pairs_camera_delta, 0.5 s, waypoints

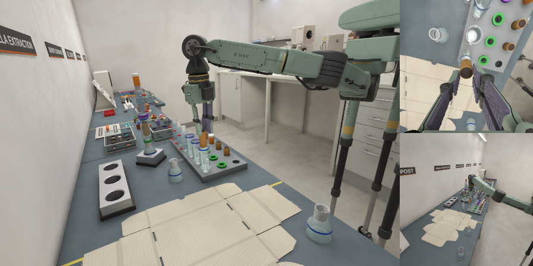R 11 -15 677, 9 93 36, 78 -29 56, 23. Base. Camera 1200, -8 -93 -36

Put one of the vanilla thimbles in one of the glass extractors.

position x=+4 y=+39 z=+14 rotation rx=+0.1 ry=+0.0 rz=+0.0 grip=-3
